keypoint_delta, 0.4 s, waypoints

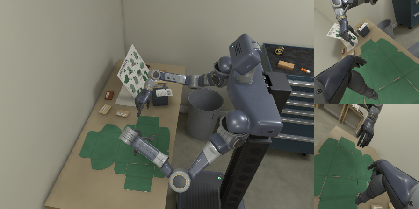R -62 1095 1131, -9 98 -16, -51 -19 -84, 67, tips 15 -10 124, 15 100 125, 6 44 75, -10 40 67, -21 39 59. L -84 1098 866, 0 100 0, -10 0 -99, 96, tips 15 9 124, 21 -103 125, 4 -104 125, -12 -104 122, -28 -103 103. Base. Camera 1241, 1 68 74, 100 -2 0

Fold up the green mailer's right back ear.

R422547512484495478513505524t500519492i501480485m500500500r500500500l500500500 L500587539504501522498501478t500487501i500512501m500512500r500512500l501510504 B500500500
